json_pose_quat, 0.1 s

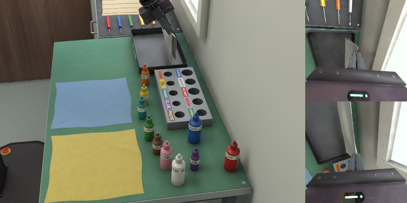R 676 2 953, 50 0 -87, 87 0 50, 2. L 676 203 952, 49 -1 -87, 87 1 49, 2. Base. Camera 459 -1223 1610, 10 78 -62, 99 -13 -1
{"right": {"position": [0.676, 0.002, 0.953], "rotation": [0.181, 0.684, 0.683, 0.182], "gripper": 0.002}, "left": {"position": [0.676, 0.203, 0.952], "rotation": [0.183, 0.682, 0.685, 0.178], "gripper": 0.002}, "base": [0.000, 0.000, 0.000]}

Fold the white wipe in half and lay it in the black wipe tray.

{"right": {"position": [0.689, 0.002, 0.946], "rotation": [0.182, 0.684, 0.683, 0.183], "gripper": 0.003}, "left": {"position": [0.688, 0.203, 0.946], "rotation": [0.184, 0.682, 0.685, 0.179], "gripper": 0.004}}
